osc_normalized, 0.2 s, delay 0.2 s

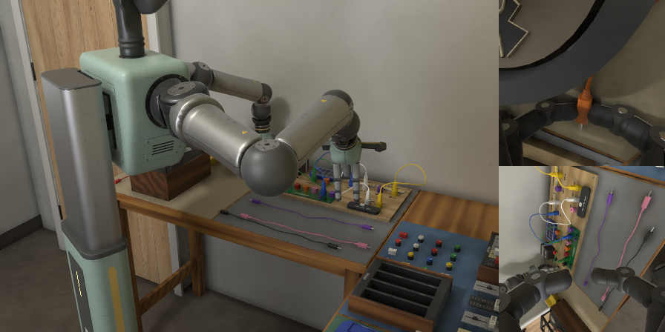R 478 -347 285, 56 44 -70, -48 -52 -71, 16, tips 0 -18 129, 23 102 129, 0 16 131, -23 101 131. L 677 291 -5, -1 -12 -99, 70 70 -9, 6, tips 0 14 128, 23 -90 139, 0 -10 129, -23 -83 143. Base. Camera -465 -1261 849, 52 76 -40, 82 -57 -3

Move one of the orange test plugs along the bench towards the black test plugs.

[0.000, 0.000, 0.000, 0.000, 0.000, 0.000, 0.74, 0.000, 0.000, 0.000, 0.000, 0.000, 0.000, 0.000, 0.000, 0.000, 0.000, 0.000, 0.000, -0.002, -0.004, 0.270, -0.011, -0.006, 0.001, 1.00, 0.000, 0.001, -0.008, 0.000, 0.010, 0.003, 0.000, 0.000, 0.000, 0.000, 0.000, 0.000, 0.000, 0.000, 0.000]
